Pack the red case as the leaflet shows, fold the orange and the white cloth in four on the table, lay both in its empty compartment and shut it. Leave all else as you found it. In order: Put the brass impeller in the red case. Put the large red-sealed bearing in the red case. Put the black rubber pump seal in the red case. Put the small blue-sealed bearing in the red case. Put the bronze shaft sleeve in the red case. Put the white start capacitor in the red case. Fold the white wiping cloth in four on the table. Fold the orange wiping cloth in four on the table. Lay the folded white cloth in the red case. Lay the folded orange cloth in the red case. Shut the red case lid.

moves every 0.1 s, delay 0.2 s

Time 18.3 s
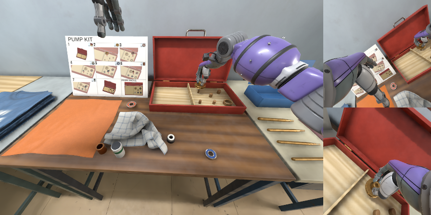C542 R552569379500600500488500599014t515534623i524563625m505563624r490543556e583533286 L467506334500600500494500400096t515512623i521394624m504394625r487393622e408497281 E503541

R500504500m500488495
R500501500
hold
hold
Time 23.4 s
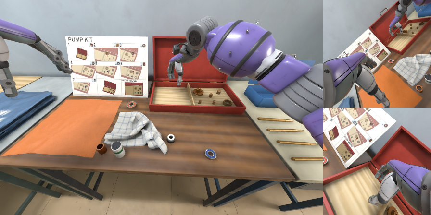C541 R513558367500600501461499592058t515510625i524583626m506583625r490540566e572529291 L427529307500600500464500407096t515512623i521394624m504394625r487393622e374522241 E503541

R452500486500489500500e476497504 L475514483500505500500
R452500486500489501500e472498505 L479511486499504500500
R453504486500489501500 L486508491499503500500
R454510486500489500500 L494504496
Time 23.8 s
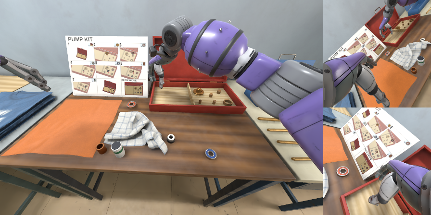C541 R491558361500600500446500584058t515510625i524583626m506583625r490540566e561528294 L414536298500600501455501411096t515512623i521394624m504394625r487393622e372528223 E503541

R460515488500490500500
R466520490500491500500 L500500500500500500500
R474522492500493501500
R482519494501495501500
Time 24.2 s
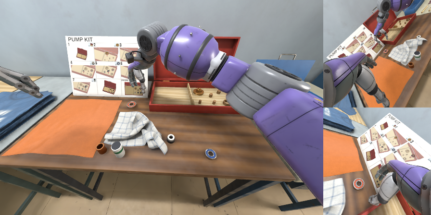C541 R471562355500600500433500574058t515510625i524583626m506583625r490540566e548530295 L410538296500600500453500412096t515512623i521394624m504394625r487393622e372529218 E503541

R489512497501497500500
R495505499500498500500
R499501500
hold
